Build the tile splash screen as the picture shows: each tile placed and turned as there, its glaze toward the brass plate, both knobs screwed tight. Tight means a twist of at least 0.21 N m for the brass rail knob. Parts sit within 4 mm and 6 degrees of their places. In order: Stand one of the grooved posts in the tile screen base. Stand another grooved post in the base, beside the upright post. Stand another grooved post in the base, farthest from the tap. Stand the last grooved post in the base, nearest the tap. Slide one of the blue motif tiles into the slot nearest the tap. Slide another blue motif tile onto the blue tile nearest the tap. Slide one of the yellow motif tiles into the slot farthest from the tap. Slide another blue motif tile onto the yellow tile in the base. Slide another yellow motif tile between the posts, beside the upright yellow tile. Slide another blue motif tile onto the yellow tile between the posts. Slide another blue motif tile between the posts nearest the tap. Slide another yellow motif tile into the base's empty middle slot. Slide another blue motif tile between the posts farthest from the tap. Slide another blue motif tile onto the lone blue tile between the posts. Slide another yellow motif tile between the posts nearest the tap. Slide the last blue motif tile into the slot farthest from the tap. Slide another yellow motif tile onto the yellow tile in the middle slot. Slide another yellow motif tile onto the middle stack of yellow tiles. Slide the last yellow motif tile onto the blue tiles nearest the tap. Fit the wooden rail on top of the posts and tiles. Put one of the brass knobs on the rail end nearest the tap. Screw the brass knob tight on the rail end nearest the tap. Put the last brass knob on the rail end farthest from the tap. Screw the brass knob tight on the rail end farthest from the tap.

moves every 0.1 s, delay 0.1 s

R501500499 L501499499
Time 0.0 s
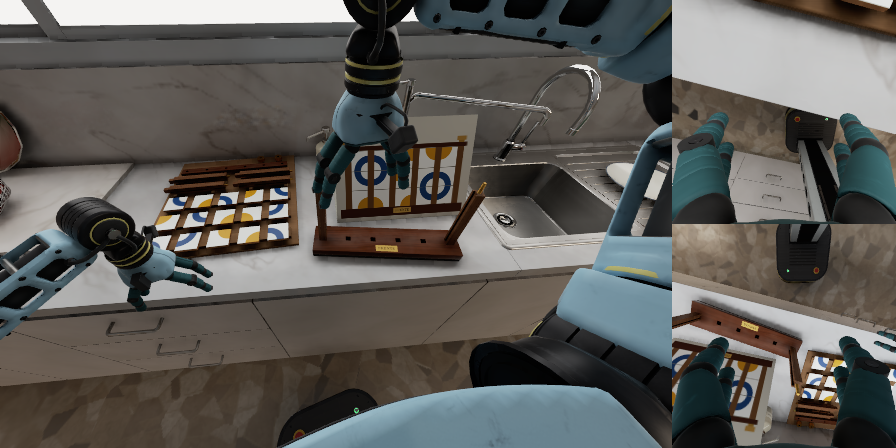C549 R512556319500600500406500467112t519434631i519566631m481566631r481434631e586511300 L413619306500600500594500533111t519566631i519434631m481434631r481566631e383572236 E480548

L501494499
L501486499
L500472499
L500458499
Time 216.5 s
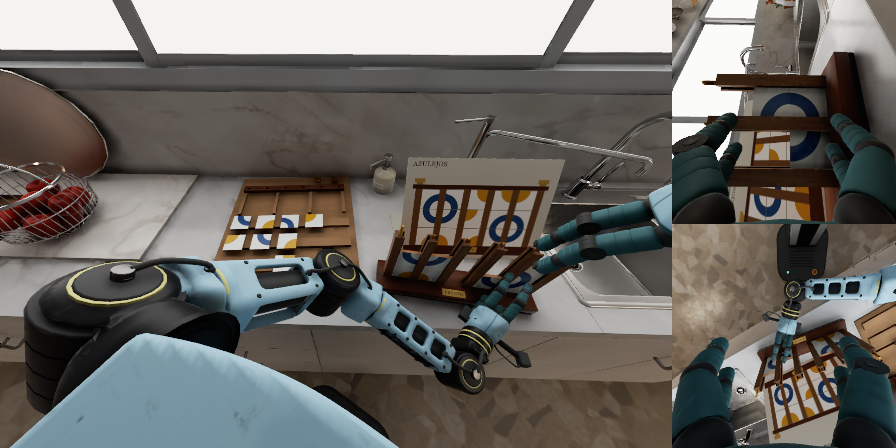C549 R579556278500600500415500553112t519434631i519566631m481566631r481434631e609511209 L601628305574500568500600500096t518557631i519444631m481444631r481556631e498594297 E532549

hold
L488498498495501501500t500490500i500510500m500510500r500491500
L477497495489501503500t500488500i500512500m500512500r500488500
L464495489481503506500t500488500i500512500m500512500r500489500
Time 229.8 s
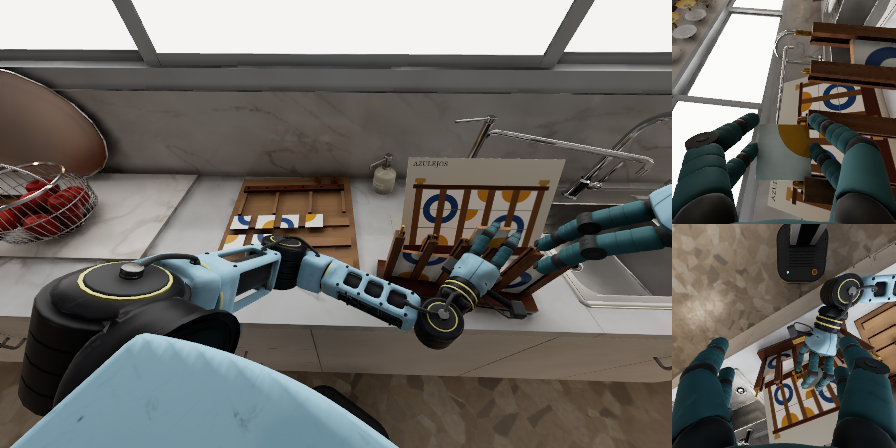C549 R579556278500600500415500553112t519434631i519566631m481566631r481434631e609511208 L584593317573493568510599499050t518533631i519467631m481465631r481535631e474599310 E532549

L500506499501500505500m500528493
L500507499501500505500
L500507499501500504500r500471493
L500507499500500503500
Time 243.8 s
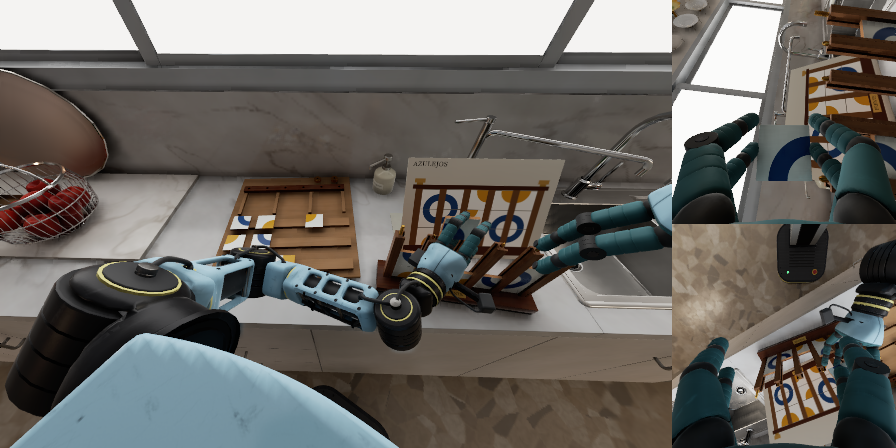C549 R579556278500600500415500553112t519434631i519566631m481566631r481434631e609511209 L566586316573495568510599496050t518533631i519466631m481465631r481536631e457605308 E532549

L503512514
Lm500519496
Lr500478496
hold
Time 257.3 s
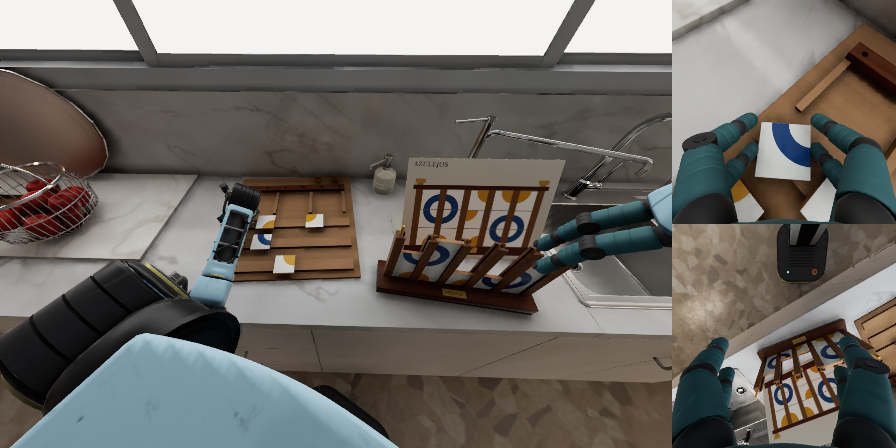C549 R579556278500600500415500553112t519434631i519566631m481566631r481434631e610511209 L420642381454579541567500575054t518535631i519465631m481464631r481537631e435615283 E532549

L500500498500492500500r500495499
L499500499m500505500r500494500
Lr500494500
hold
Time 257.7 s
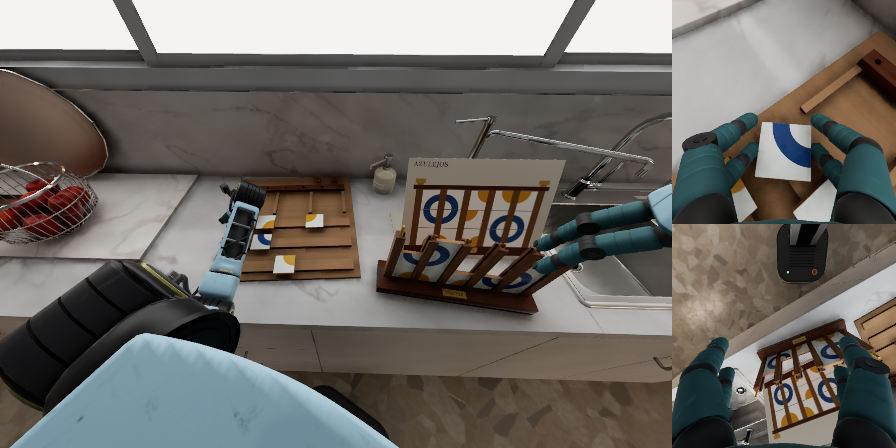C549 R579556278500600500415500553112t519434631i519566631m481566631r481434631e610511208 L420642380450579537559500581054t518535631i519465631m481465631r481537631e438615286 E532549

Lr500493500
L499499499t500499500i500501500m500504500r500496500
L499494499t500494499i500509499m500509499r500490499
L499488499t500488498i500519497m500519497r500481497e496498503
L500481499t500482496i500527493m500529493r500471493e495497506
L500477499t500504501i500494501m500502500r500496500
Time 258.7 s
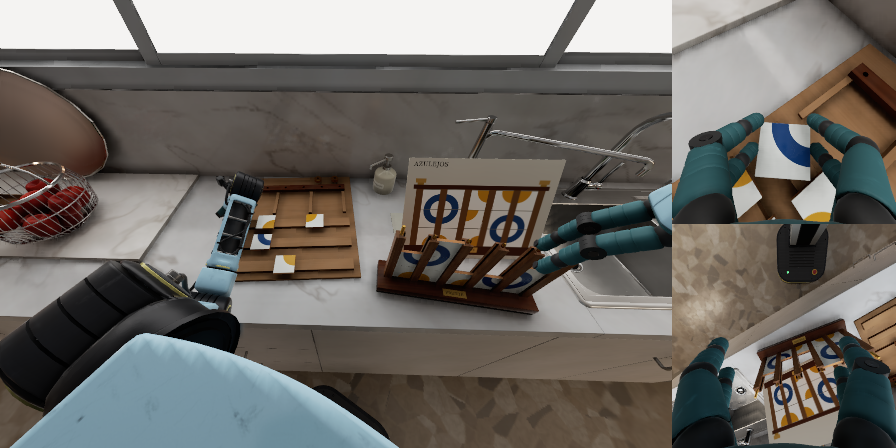C549 R579556278500600500415500553112t519434631i519566631m481566631r481434631e610511208 L420635380450579537559500581046t518532631i519470631m481464631r481537631e437614288 E532549

Lm500505500r500494500
Lm500506500r500493500
L505495498501502502500m500507500r500493499
L514487496502504504500r500493499
L526476494503507508500m500508499r500492499
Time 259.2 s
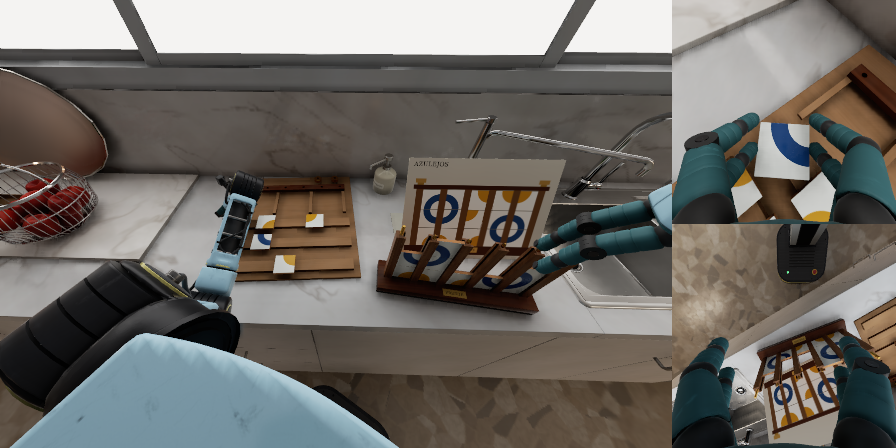C549 R579556278500600500415500553112t519434631i519566631m481566631r481434631e610511208 L420635380450579537559500581050t518534631i519467631m481463631r481536632e437614288 E532549

L536465493504510511500m500509499
L545455490505513515500r500492499e500500500
L554449485506516518500m500510499
L560446478506519521500r500491499e507503497
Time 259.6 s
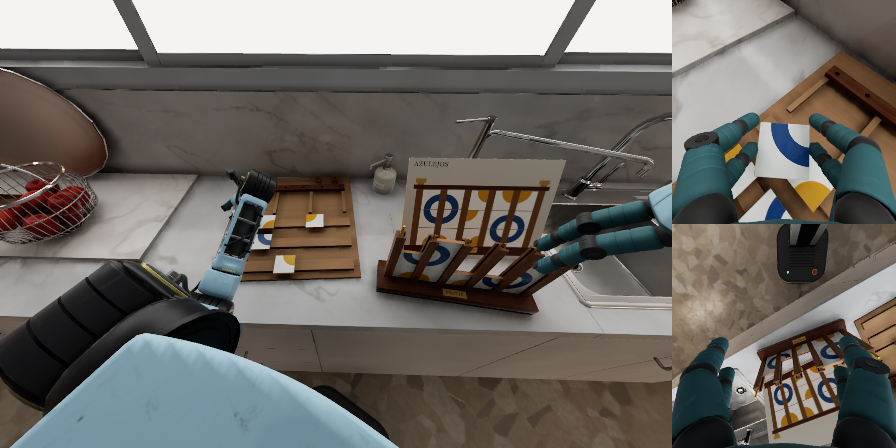C549 R579556278500600500415500553112t519434631i519566631m481566631r481434631e610511208 L430625379446571545567504574051t518534631i519467631m481463632r481535631e437615286 E532549

L565448471507521522500m500511498e517508490
L567452464507523523500r500490498e525511481
L569457458508524524500m500512498e529513470
L569462453508525525500e520511469
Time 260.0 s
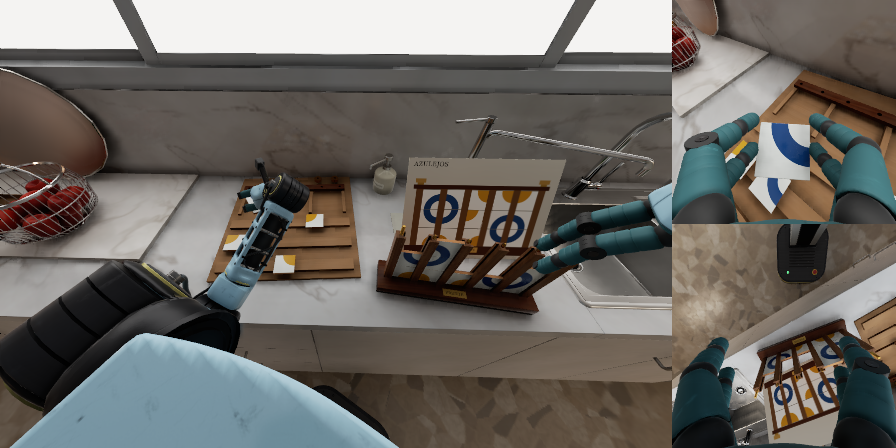C549 R579556278500600500415500553112t519434631i519566631m481566631r481434631e610511208 L449609371443554562579516559051t518534631i519467631m481464631r481536631e441616284 E532549

L570468449509526525500m500512498r500489498e503505479
L569474447509527525500r500488498e491501488
L569480446509527524500m500513498e488499495
L568485445509527523500r500487498e493499496
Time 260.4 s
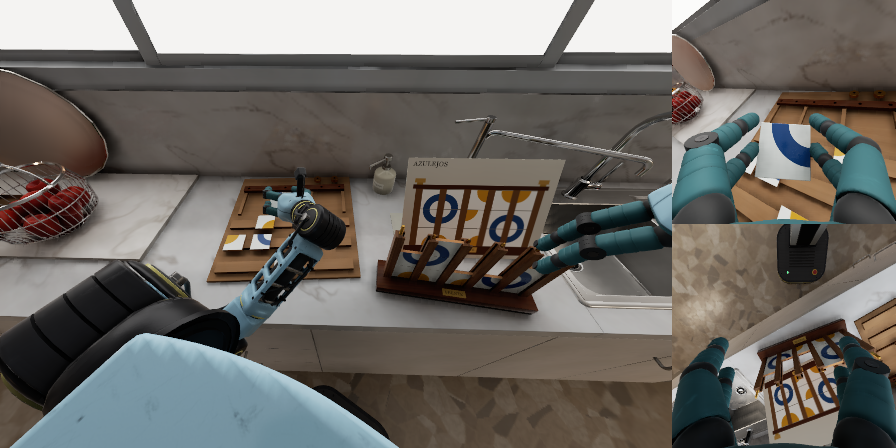C549 R579556278500600500415500553112t519434631i519566631m481566631r481434631e609511209 L471597357451533581586534538051t518534631i519467631m481465631r481536631e443619276 E532549

L569489444509527523500r500486498e498500497
L570492443509527523500m500513498e504501497
L571494444510527522500m500514498r500485498e509502498
L572496445510528522500e514503498
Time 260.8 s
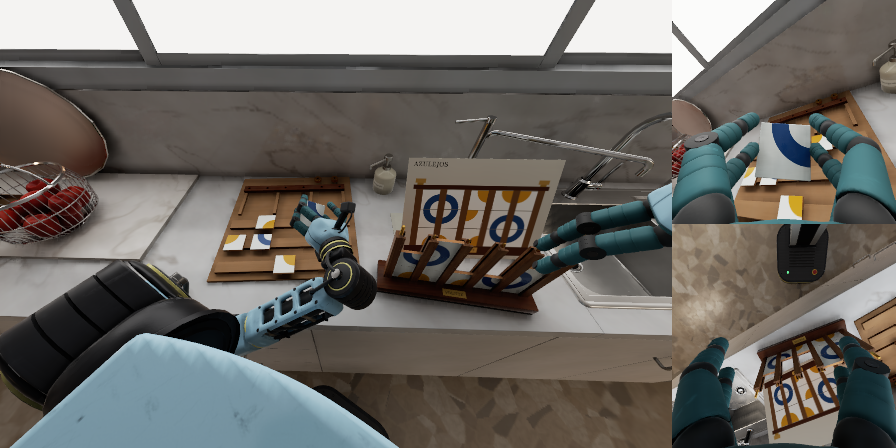C549 R579556278500600500415500553112t519434631i519566631m481566631r481434631e610511209 L494593340471515595583553517051t518534631i519467631m481465631r481536631e442619275 E532549

L573497447510528521500e518503499
L574499449510527521500r500484498e523503499
L576499452510527520500m500515498e527502500
L578500455510527520500r500483498e530501501
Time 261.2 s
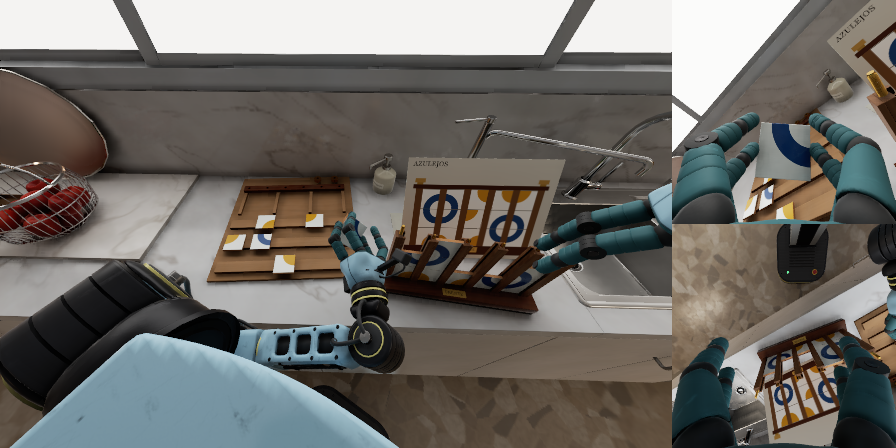C549 R579556278500600500415500553112t519434631i519566631m481566631r481434631e609511209 L517591323498501600571570501051t518534631i519467631m481465631r481536631e448620274 E532549

L580500458510527519500e533499503
L582499462511526519500m500516498r500482498
L583498467511526518500
L585497474511525517500m500517498
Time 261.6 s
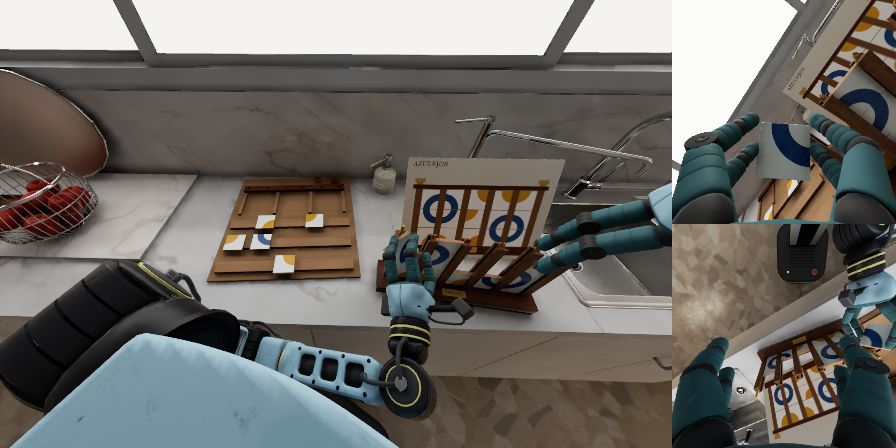C549 R579556278500600500415500553112t519434631i519566631m481566631r481434631e609511209 L542591310526493596554584492051t518534631i519467631m481465631r481536631e458620274 E532549

L587495480511524516500r500482497
L587493489510523516500r500481497e546486515
L587491497510522515500m500518498e548480523
L581490505509521514500m500518497e546474532
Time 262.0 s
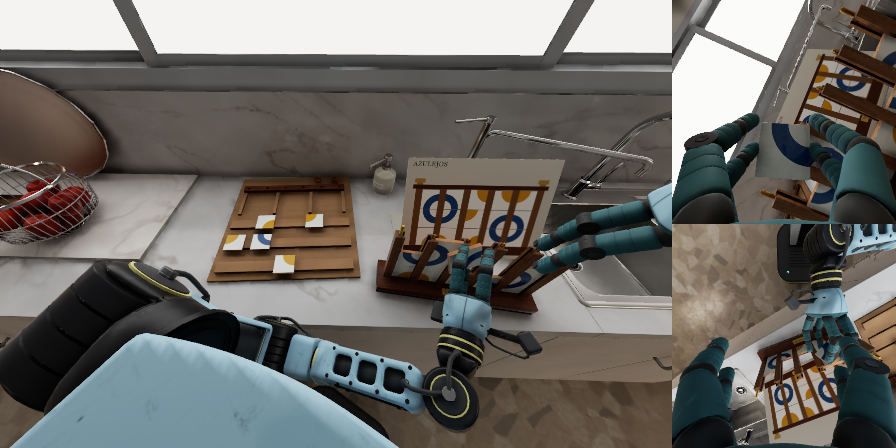C549 R579556278500600500415500553112t519434631i519566631m481566631r481434631e609511209 L567590303547488588538592492051t518534631i519467631m481465631r481536631e472617276 E532549

L572489513508519512500r500480496e540472533
L557492519507516510500m500519497e529475530
L541496524505513508500
L526502525504509506500m500520496r500479496
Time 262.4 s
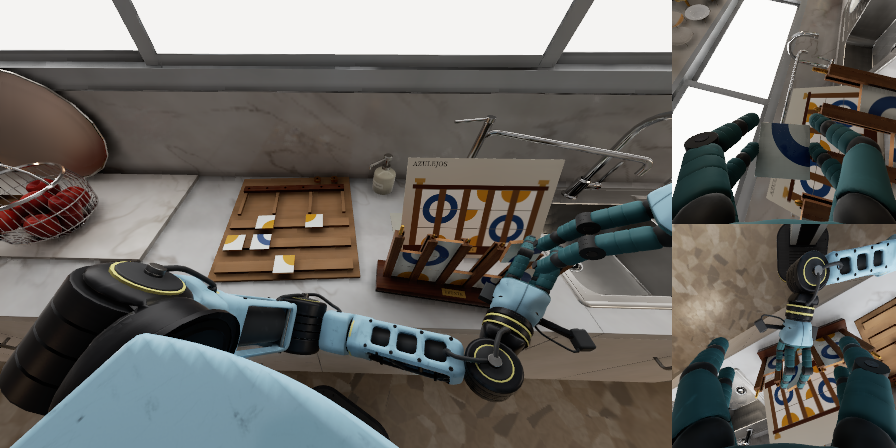C549 R579556278500600500415500553112t519434631i519566631m481566631r481434631e609511209 L594587305567488574522597496051t518534631i519467631m481465632r481535631e485610285 E532549

L514507525
L506508520
Lr500478495
Lm500521495
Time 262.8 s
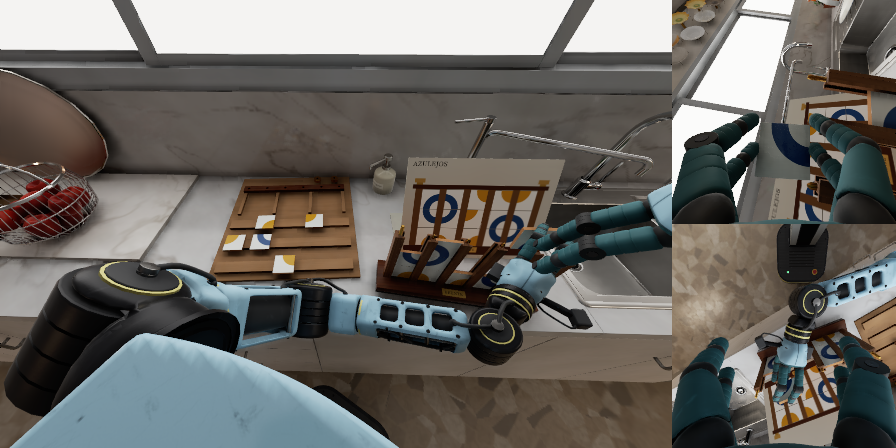C549 R579556278500600500415500553112t519434631i519566631m481566631r481434631e609511209 L602589312572489568517599498051t518534631i519467631m481465632r481535631e488606290 E532549

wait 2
Lr500477495
Lm500522495
Lr500477494
L497499501
Lm500523495r500476494
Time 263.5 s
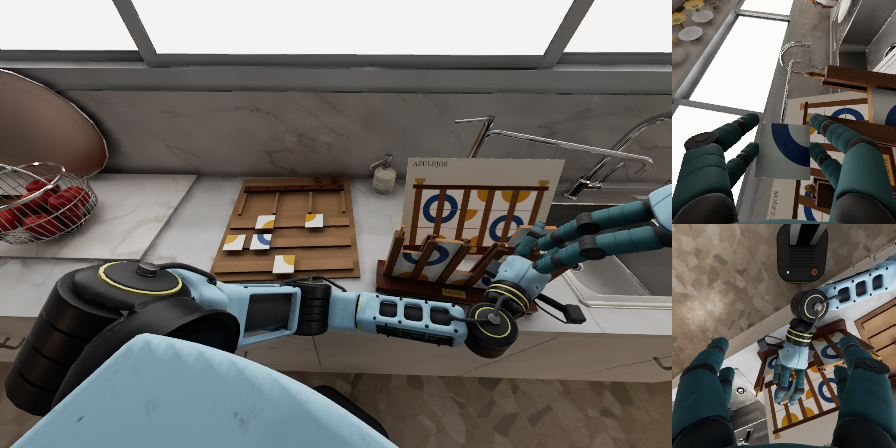C549 R579556278500600500415500553112t519434631i519566631m481566631r481434631e609511209 L602589313573489568516599498051t518534631i519467631m481465631r481535631e487606290 E532549

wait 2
Lr500475494
Lm500524494
hold
L498500500
L498502499m500525494r500474494
L497504499
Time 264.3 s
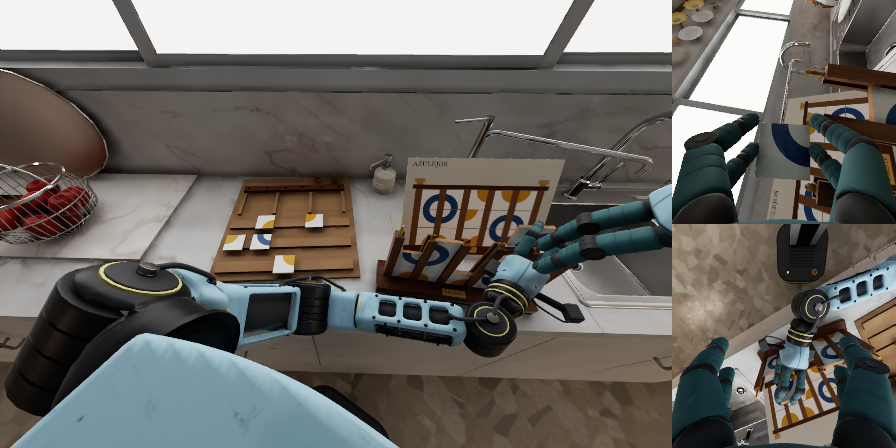C549 R579556278500600500415500553112t519434631i519566631m481566631r481434631e609511209 L602589314573489568516599498051t518534631i519467631m481465631r481535631e487606291 E532549

L498505499
L498505499r500473493
L497505500501500500500m500526493
L497505500
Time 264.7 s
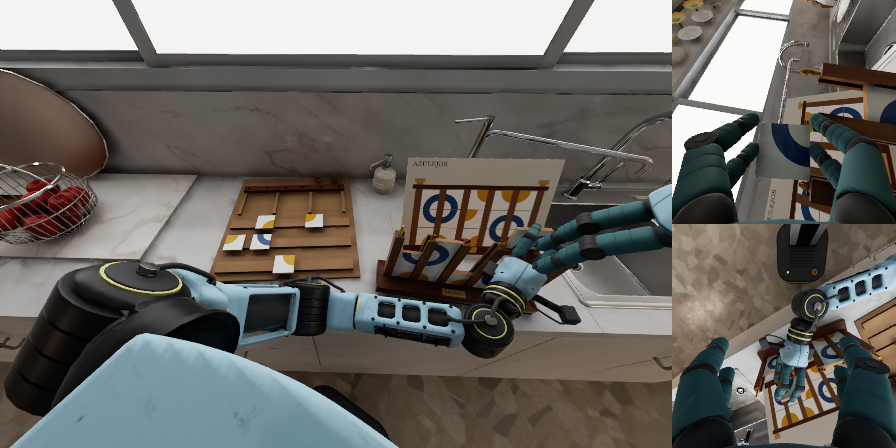C549 R579556278500600500415500553112t519434631i519566631m481566631r481434631e609511209 L602591314573489568517599498051t518534631i519467631m481465631r481535631e487607290 E532549

L497505500501500501500
L497506500500500502500r500472493
L498506499500500503500m500527493
L499506499500500504500
